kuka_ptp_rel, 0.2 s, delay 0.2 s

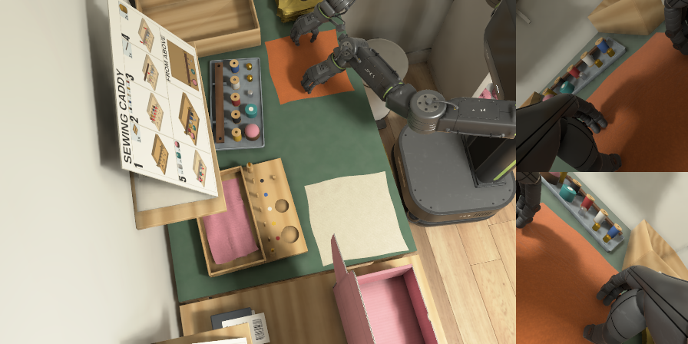R joints 86 54 -98 87 -117 46 -139, 630 -285 20, 3 0 -100, 100 8 3, 36, tips 12 15 105, 17 64 106, 3 64 105, -11 64 103, -23 66 92. L joints 83 -9 -96 55 49 -71 79, 619 -123 18, 3 0 -100, -100 -8 -3, 38, tips 13 -14 104, 18 -64 105, 3 -65 105, -11 -65 102, -24 -67 92. Torso joints 614. Base. Camera 828 721 1458, 0 -36 -93, -99 10 -4

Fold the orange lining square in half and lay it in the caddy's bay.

R: PTP_REL {A1 -0.11, A2 -0.06, A3 -0.01, A4 -0.23, A5 0.04, A6 -0.16, A7 -0.13}
R: GRIP(46.3)
L: PTP_REL {A1 0.00, A2 -0.21, A3 0.12, A4 -0.65, A5 0.09, A6 0.20, A7 -0.43}
L: GRIP(45.9)
